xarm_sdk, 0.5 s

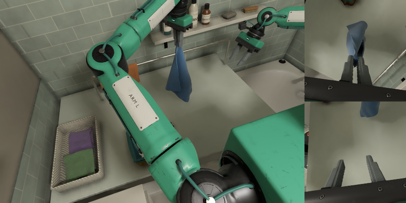R 592 -214 268, -4 51 -86, 99 11 2, 45. L 649 61 412, 0 0 -100, 92 39 0, 9. Base. Camera 4 320 820, 66 -10 -74, -29 -95 -13
right.set_servo_cartesian([592.2, -213.7, 268.0, 178.9, -30.7, 96.9])
right.set_gripper_position(347)
left.set_servo_cartesian([648.6, 61.2, 412.4, -179.8, -0.2, 112.9])
left.set_gripper_position(69)
base.move(0.0, 0.0, 0.0)

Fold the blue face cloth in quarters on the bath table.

right.set_servo_cartesian([581.0, -170.2, 251.3, 179.1, -44.4, 94.0])
right.set_gripper_position(346)
left.set_servo_cartesian([638.1, 67.0, 414.9, -179.8, -0.3, 122.1])
left.set_gripper_position(46)
